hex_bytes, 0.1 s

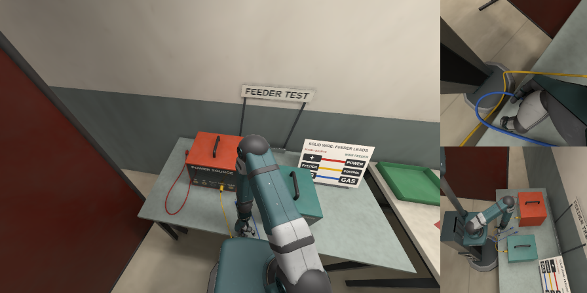R 160 918 197, 64 69 -33, -73 68 3, 21, tips 16 21 124, 15 72 126, 6 43 74. Base. Camera 1749, 0 73 68, 100 0 0

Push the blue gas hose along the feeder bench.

7EB8457B681879478FC8B800800800800800800800800800800800800
